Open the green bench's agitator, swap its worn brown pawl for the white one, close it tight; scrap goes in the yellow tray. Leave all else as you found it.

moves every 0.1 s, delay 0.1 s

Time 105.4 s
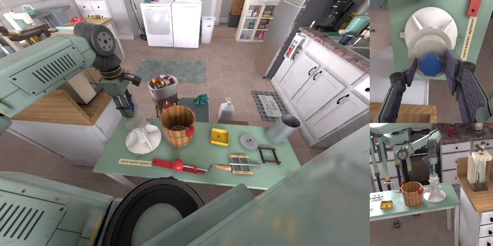C551 R441590342500600500509500400045e408541258

R500499500500443500500e501497499
R500500500500442500500e500500500
R500500500500442500500e500499500
R500500500500442500500e498504501
R500500500500441500500e501499500
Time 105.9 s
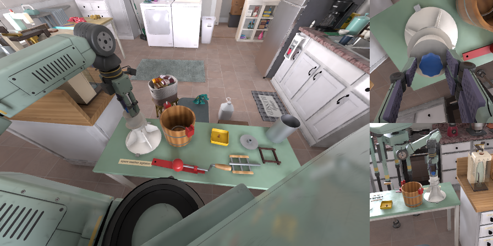C551 R441590342500600500591500458045e408541258

R500500501500442500500e500501500
R500500500500441500500e501497499
R500500500500441500500e499501500
R500500500500442501500e501497499
R500500500500441500500e500501500
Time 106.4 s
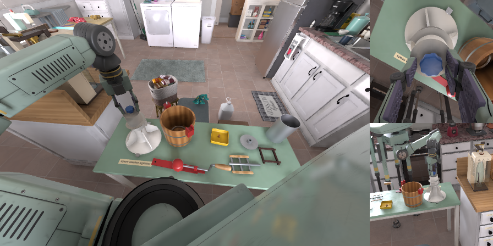C551 R441590342500600500582500557045e408541258

R500500500500442500500e500500500
R499500500500441500500e499503501
R500500500500442500500e500499500
R500500500500442500500e500500500
R500500500500441500500
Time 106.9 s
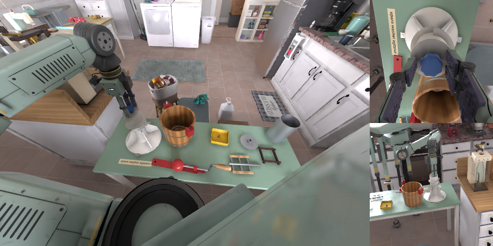C551 R441590342500600500492500600045e408541258

R500500500500441500500e505489497
R500500499500445500500e502496498
R500500500500464500500
hold
hold
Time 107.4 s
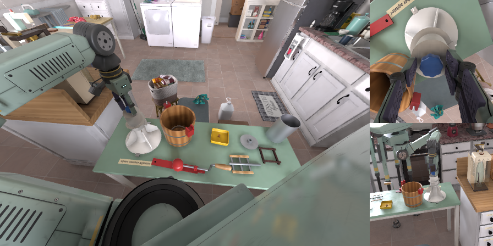C551 R441590342500600500420500560045e409538257

hold
R500500500500500500460
R500500500500500500460
R500500500500500500460
R500500500500500500462
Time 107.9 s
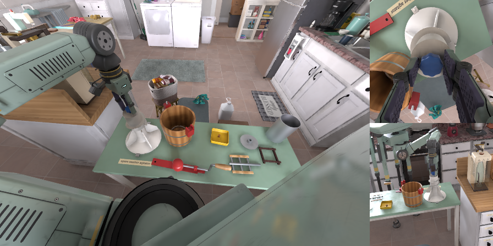C551 R441590342500600500420500560035e410538257

hold
hold
hold
hold
R500500500500504500500
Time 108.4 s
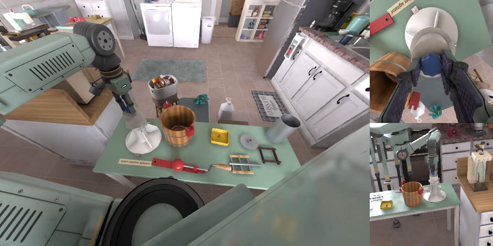C551 R441590342500600500420500560031e410538257

R500500500500523500500e494512503
R500500500500545500500
R500500500500557500500
R500500500500558500500
R500500500500558500500
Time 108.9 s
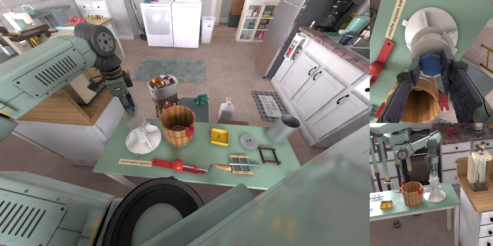C551 R441590342500600500471500596031e407544259

R500500500500558500500e497511503
R500500500500559500500e499506502
R500500500500558500500e501498499
R500500500500558500500e500500500
R500500500500559500500e500500500
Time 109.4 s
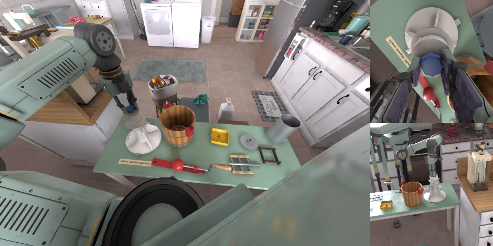C551 R441590342500600500568500573031e406549261

R500500500500558500500e499503501
R500500500500558500500e500499499
R500500500500558500500e500499499
R500500500500559500500e500502501
R500500500499559500500e500500501
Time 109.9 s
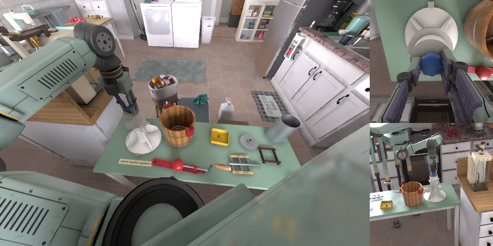C551 R441590342500600500597500477031e405549261

R500500500500558500500e500500501
R500500500500559500500e501496499
R500500500500558500500e500500500
R500500500500558500500e501497499
R500500500500559500500
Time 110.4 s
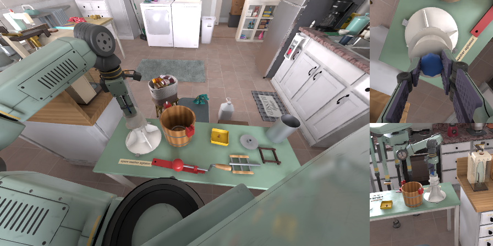C551 R441590342500600500529500404031e405549261

R500500500500559500500e500500500
R500500500500559500500e500500501
R500500500500558500500e501495498
R500500500500558500500e500501501
R500500500500559500500e500500500
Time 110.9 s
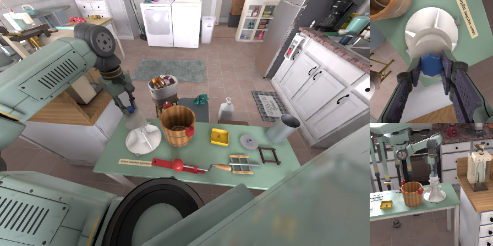C551 R441590342500600500432500427031e405550261

R500500500500559500500e500501501
R500500500500559500500
R500500500500554500500
R500500500500536500500
hold
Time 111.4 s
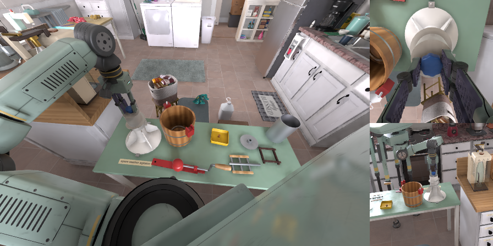C551 R441590342500600500401500517031e405553262

hold
hold
R500500500500500500514
hold
hold
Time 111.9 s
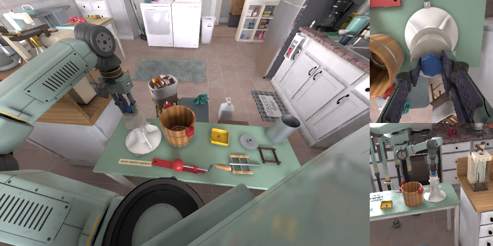C551 R441590342500600500403500523035e404554263

hold
hold
hold
R500500500500487500500
R500500500500465500500
R500500500500448500500e504481492
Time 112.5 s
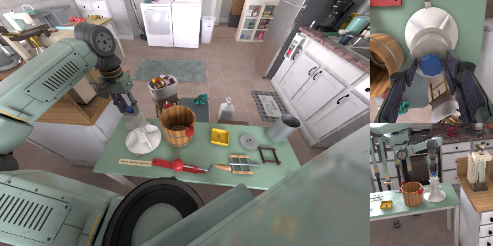C551 R441590342500600500401500517045e405554263

R500500500500442500500
R500500500500442500500
R500500500500441500500
R500500500500442500500
R500500500500443500500e503491497
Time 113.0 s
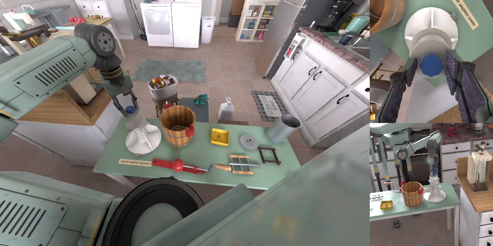C551 R441590342500600500432500426045e407544259

R500500500500442500500e501498499
R500500500500442500500e499501499
R499500500500441501500e500500499
R500500500500441501500e500500499
R500500500500441500500e498504499
